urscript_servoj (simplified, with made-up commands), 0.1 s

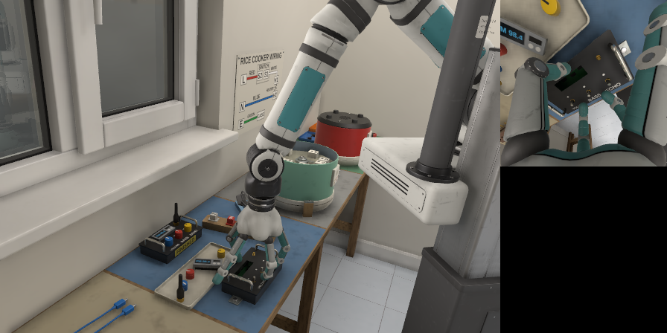R joints -87 45 114 0 22 -144, 88 463 46, 0 0 -100, -63 -78 0, 69, tips 0 -45 146, 111 -36 130, 24 33 146, -25 33 146, -110 -36 132. Torso joints 730. Base. Camera -634 648 579, 91 -19 -37, -18 -98 7
servoj([-1.5112, 0.7812, 1.9820, -0.0059, 0.3774, -2.5202])
rq_move(144)
set_thumb([0.000, -0.045, 0.146])
set_index([0.111, -0.036, 0.130])
set_middle([0.024, 0.033, 0.146])
set_ring([-0.025, 0.033, 0.146])
set_little([-0.110, -0.036, 0.132])
set_torso([0.730])
set_base([0.000, 0.000, 0.0000])

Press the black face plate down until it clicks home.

servoj([-1.5104, 0.7990, 1.9746, -0.0053, 0.3670, -2.5213])
rq_move(155)
set_thumb([0.000, -0.039, 0.145])
set_index([0.109, -0.035, 0.132])
set_middle([0.022, 0.030, 0.146])
set_ring([-0.022, 0.030, 0.146])
set_little([-0.110, -0.036, 0.131])
set_base([0.000, 0.000, -0.0001])
